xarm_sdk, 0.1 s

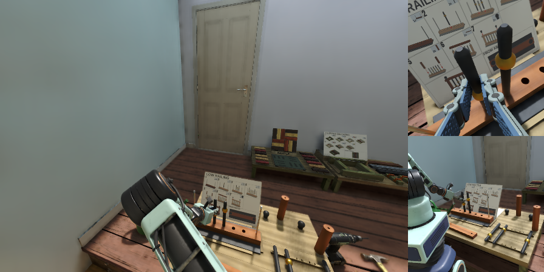R 614 -6 372, 60 -53 -60, -67 -74 -2, 18. Base. Camera 12 124 1066, 93 -11 -34, -12 -99 0
arm.set_servo_cartesian([614.3, -6.2, 371.7, -178.0, -53.3, -43.6])
arm.set_gripper_position(108)
base.move(0.0, 0.0, 0.0)

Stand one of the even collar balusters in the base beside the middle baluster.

arm.set_servo_cartesian([614.3, -6.2, 370.7, -178.0, -53.3, -43.6])
arm.set_gripper_position(220)
base.move(-0.1, 0.0, 0.0)
